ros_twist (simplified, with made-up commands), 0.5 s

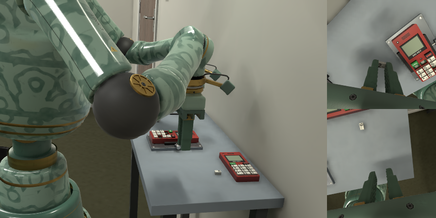R 358 -208 879, 1 -1 -100, 1 -100 1, 20. L 435 83 847, 0 0 -100, -78 -63 0, 14. Base. Camera 160 -924 1196, 19 93 -31, 98 -18 6

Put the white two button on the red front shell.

right_twist: {linear: {x: 0.000, y: 0.000, z: 0.000}, angular: {x: 0.00, y: 0.00, z: 0.00}}
right_gripper: {position: 0.020}
left_twist: {linear: {x: -0.115, y: -0.121, z: -0.014}, angular: {x: 0.02, y: 0.00, z: 1.54}}
left_gripper: {position: 0.008}
cmd_vel: {linear: {x: 0.000, y: 0.000}, angular: {z: 0.000}}
